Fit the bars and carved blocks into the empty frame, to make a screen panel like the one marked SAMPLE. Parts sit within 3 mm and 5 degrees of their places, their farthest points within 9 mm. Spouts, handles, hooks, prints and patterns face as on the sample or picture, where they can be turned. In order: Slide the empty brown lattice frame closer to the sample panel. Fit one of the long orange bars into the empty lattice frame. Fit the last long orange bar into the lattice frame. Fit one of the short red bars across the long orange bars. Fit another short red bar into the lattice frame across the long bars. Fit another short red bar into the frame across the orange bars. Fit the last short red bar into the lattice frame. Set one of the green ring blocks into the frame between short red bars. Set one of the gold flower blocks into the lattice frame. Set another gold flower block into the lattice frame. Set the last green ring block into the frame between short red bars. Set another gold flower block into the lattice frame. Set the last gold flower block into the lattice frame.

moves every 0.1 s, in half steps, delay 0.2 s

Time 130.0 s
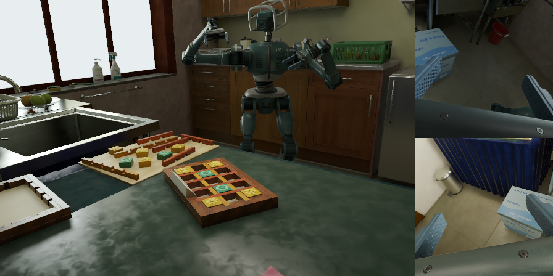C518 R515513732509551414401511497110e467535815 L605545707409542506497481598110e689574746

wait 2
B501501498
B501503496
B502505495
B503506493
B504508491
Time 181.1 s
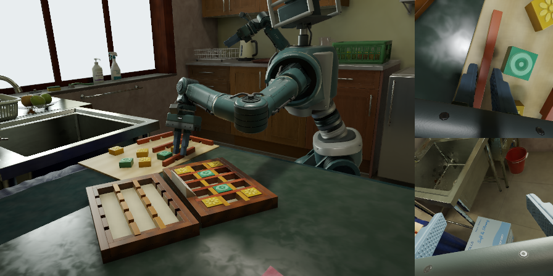C518 R523513674414551509517511598110e614535703 L472596501483595474418500557020e525551454

hold
L500500500500500500480
hold
hold
hold
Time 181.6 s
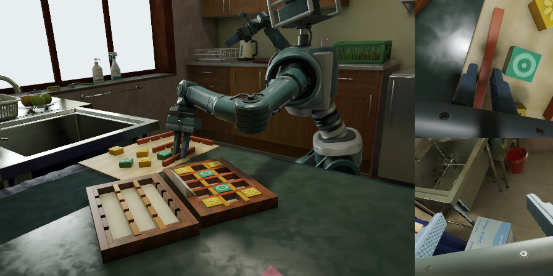C518 R523513674414551509517511598110e614535703 L472596501482595474418500557019e525551454

hold
hold
L500482500
L500460500
L502436499
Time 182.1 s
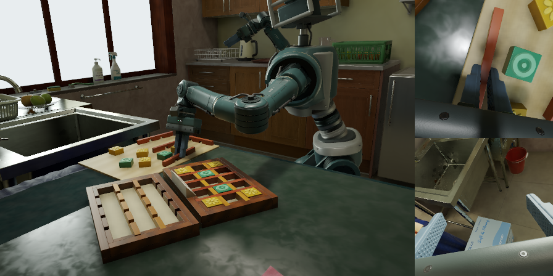C518 R523513674414551509517511598110e614535703 L473596501483595474418500557011e525551454

L500424491500502500500
L496434460502506499500
L493456426501512497500
L491480404499514498500
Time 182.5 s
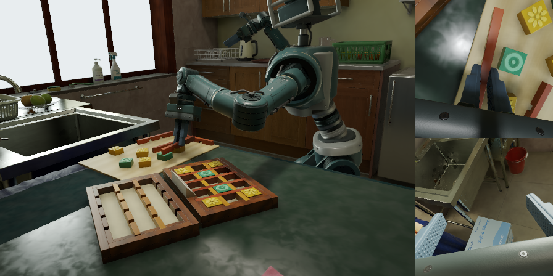C518 R523513674414551509517511598110e614535703 L472584501482595475418500557011e524549454

L489494394500516500500
L490498392500516500500
L490498392500516500500
L490500392500518500500
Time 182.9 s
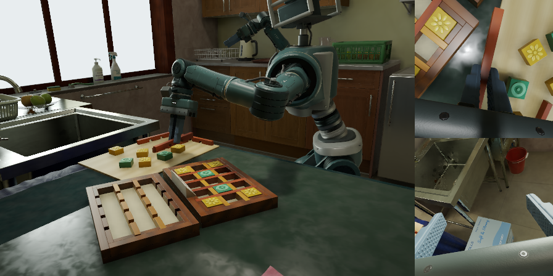C518 R523513674414551509517511598110e614535703 L470578482481595477424500565011e537540446

L490500392500518500500
L490500392500518500500
L490500392500516500500e521492497
L491500393499516498500
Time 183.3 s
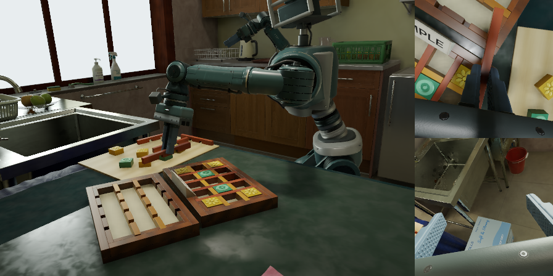C518 R523513674414551509517511598110e614535703 L468578458479596480433500574011e550530443

L491498393499518498500
L491500393500518500500
L491500393500516500500
L488500392499516498500
